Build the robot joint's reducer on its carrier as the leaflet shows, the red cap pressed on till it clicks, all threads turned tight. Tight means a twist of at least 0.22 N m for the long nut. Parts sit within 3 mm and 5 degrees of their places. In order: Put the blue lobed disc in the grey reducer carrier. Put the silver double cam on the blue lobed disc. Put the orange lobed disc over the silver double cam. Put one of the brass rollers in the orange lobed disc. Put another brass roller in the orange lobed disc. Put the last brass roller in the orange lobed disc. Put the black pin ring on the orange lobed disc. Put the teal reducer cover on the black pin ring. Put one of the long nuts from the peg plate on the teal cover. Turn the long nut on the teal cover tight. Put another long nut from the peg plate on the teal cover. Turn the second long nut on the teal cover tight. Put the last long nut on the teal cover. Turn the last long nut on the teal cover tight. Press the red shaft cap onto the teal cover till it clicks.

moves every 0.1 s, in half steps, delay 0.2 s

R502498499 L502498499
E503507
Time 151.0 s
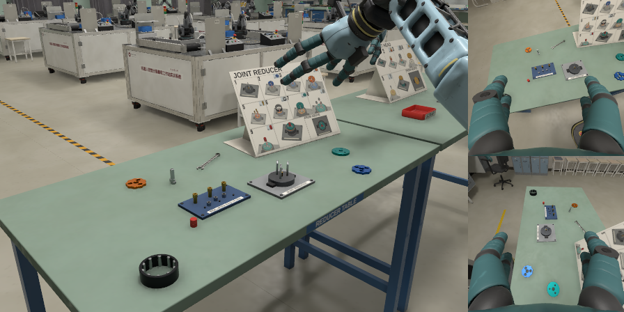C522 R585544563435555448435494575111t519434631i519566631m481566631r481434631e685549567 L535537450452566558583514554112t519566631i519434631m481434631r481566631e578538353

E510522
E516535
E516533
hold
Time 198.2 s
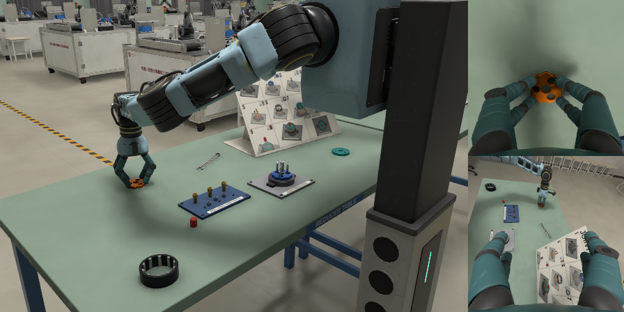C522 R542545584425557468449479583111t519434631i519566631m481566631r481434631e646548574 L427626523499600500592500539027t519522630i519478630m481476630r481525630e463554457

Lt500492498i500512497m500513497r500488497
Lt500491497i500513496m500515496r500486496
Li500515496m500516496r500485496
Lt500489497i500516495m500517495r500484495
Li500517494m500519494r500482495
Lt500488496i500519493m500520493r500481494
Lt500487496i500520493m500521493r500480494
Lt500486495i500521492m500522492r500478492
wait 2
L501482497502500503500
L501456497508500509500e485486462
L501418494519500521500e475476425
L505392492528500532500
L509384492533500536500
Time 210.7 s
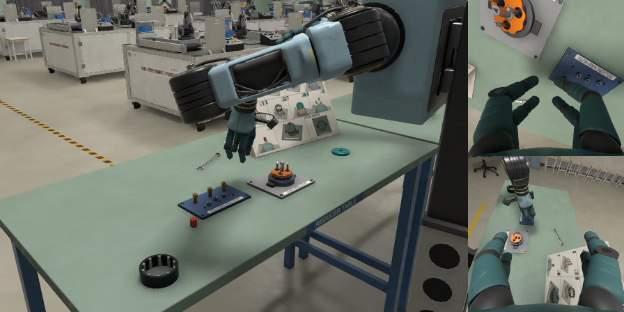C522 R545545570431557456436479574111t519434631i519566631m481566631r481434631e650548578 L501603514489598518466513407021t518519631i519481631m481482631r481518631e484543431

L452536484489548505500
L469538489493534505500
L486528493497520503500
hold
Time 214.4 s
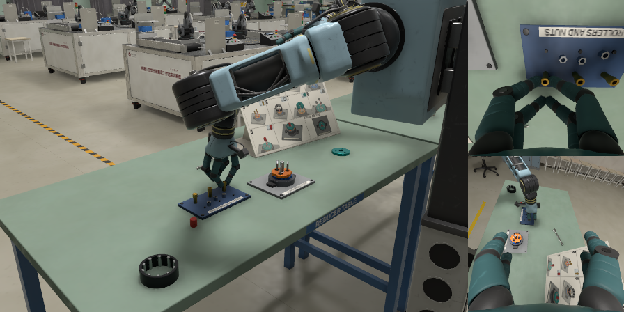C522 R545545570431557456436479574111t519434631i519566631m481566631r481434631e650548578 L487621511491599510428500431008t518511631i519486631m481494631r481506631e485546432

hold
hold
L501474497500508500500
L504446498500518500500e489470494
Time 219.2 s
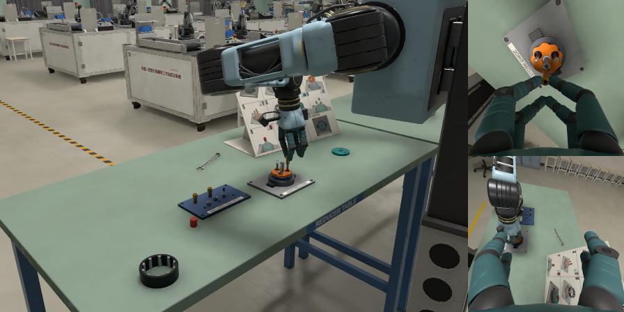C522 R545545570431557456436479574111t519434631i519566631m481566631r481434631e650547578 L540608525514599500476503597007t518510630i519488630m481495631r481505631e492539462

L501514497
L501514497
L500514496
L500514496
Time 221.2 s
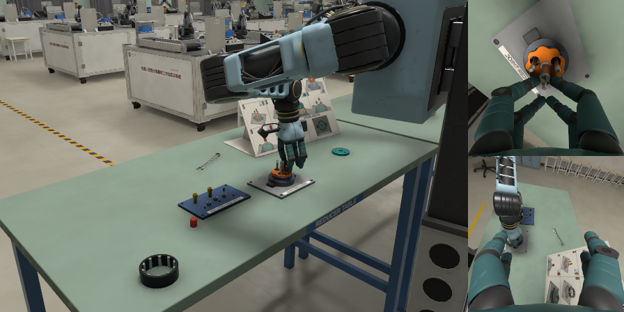C522 R545545570431557456436479574111t519434631i519566631m481566631r481434631e650547578 L540617525514599500476503597013t518513630i519484631m481492631r481509631e493543462

L501500497t500506501i500502500r500503500
Lt500505501
L501502497r500501500
hold
Lt500502501
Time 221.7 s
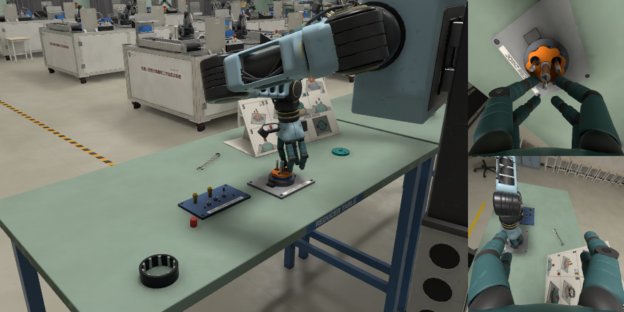C522 R545545570431557456436479574111t519434631i519566631m481566631r481434631e650547578 L540617525514599500475503597021t518520631i519482631m481483631r481516631e493543462

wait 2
L501474497t500504501i500498500m500498500r500502500
L496448495500498500500e485468496
L475428487503478503500t500499500
L448428477506456508500t500496499
L429446468514438511500
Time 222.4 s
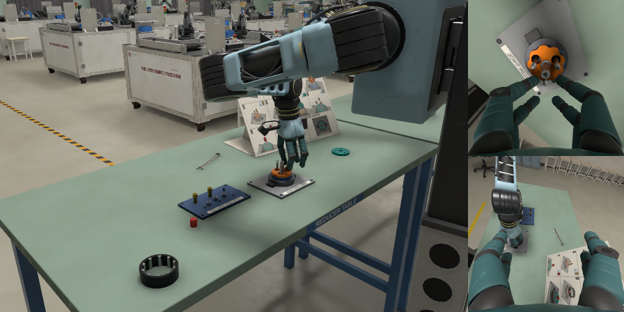C522 R545545570431557456436479574111t519434631i519566631m481566631r481434631e650547578 L540614525513599500475503597025t518523632i519482631m481482631r481518631e493541462

L420466463520428515500
L420484463526424515500
L423494464527424512500
L425498467525422507500
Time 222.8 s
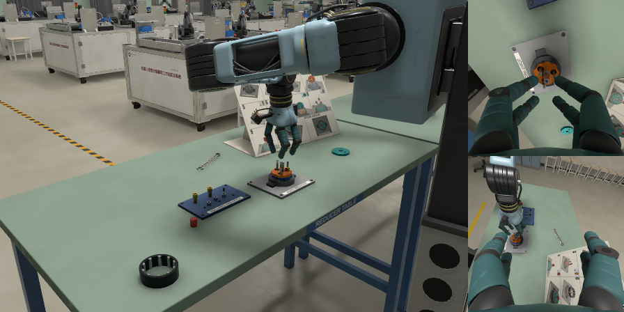C522 R545545570431557456436479574111t519434631i519566631m481566631r481434631e650548578 L530604521506599510448494585022t518520631i519481631m481481631r481519631e486535452

L425500467520422500500
L425500469515420494500
L425500469509418492500
L425500469506418489500
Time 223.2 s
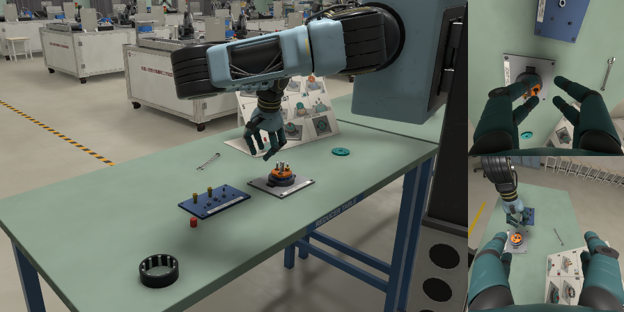C522 R545545570431557456436479574111t519434631i519566631m481566631r481434631e650548578 L518603517494597523420481557022t518519631i519481631m481481631r481519631e482536438

L425500469505418487500
L423498468500420485500
L421500469496420482500
L418502468491420480500
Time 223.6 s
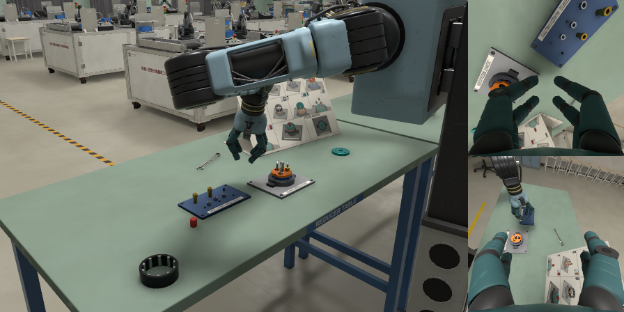C522 R545545570431557456436479574111t519434631i519566631m481566631r481434631e650548578 L504603511488596524401485507022t518519631i519481631m481481631r481519631e482537428

L416508467489420481500e499494483
L417518469493426483500
L424528470495434489500
L444538476499450494500
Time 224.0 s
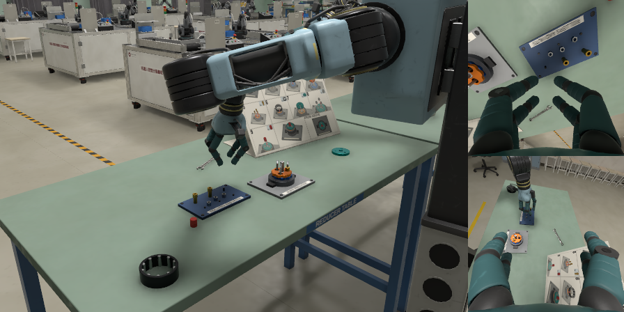C522 R545545570431557456436479574111t519434631i519566631m481566631r481434631e650548578 L490604506489598515408496462022t518519631i519481631m481481631r481519631e482537423

L467540484501464497500
L485528491
hold
hold
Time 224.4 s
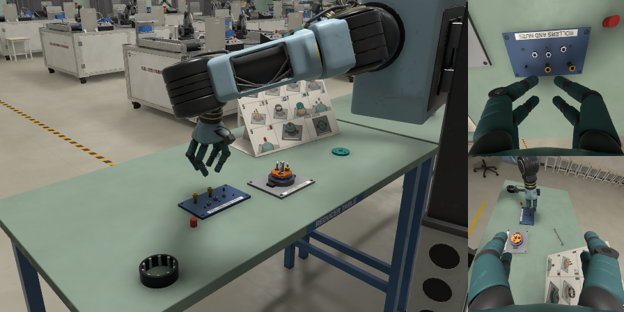C522 R545545570431558456436479574111t519434631i519566631m481566631r481434631e650548578 L480609502491599510425500434022t518519631i519481631m481481631r481519631e482538421

hold
hold
L500512500500498500500
L501526502
L499542503
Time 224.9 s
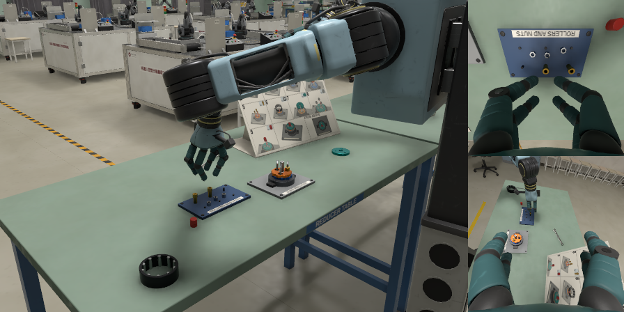C522 R545545570431557456436479574111t519434631i519566631m481566631r481434631e650548578 L479611501490599510427500432022t518519631i519481631m481481631r481519631e483539421

L499548503
L498544501
L500534500
hold
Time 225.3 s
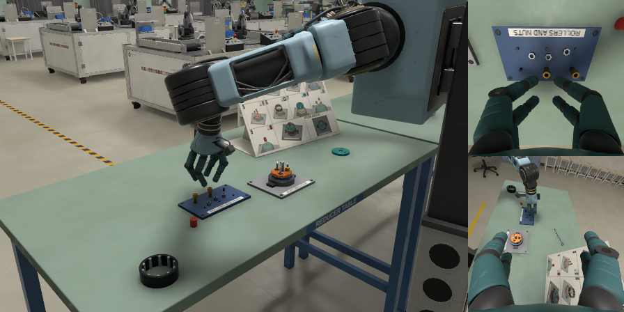C522 R545545570431558456436479574111t519434631i519566631m481566631r481434631e650548578 L479617502490599510428500431022t518519631i519481631m481481631r481519631e483542423

L501508497
hold
hold
hold
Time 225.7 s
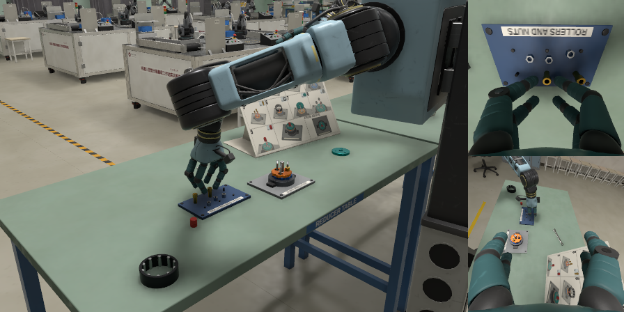C522 R545545570431558456436479574111t519434631i519566631m481566631r481434631e650548578 L479621502490599510428500431022t518519631i519481631m481481631r481519631e484544424

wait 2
Lt500496500i500505500m500506500r500494500
hold
L499498498t500496500m500506500r500494500
Lt500496500i500505500m500506500r500494500
Lt500496500i500505500m500506500r500494500
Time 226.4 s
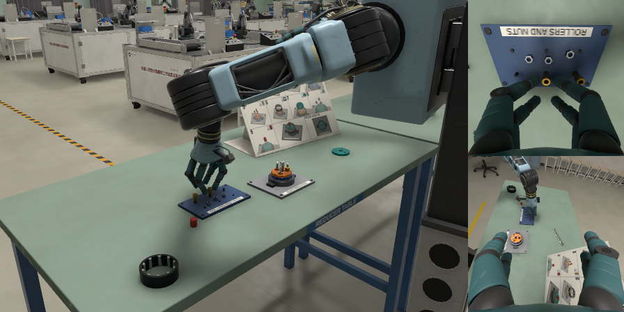C522 R545545570431557456436479574111t519434631i519566631m481566631r481434631e650548578 L478621502490599510428500431016t518516631i519484631m481485631r481515631e484544424

Lt500496500i500505500m500506500r500494500
L501500497t500501500i500499500m500506500r500494500
Lt500496498i500507497m500506497r500495497
Lt500490495i500517492m500514492r500486492
